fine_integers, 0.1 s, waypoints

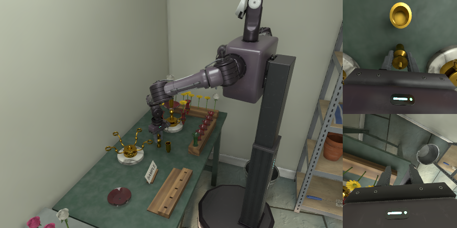R 373 -447 191, 0 0 -100, -78 -62 0, 44. L 490 196 57, 0 0 -100, 19 98 0, 32. Base. Camera -299 1187 984, 49 -71 -51, -83 -56 -3
37348,-44680,19068,28307,-13617,-39,4419,49042,19629,5669,-3036,-31253,-35,3157,0,0,0

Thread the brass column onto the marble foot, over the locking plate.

37346,-44721,19071,28307,-13620,-39,4419,49874,20185,7669,-3034,-31280,-45,2362,-12,2,-10
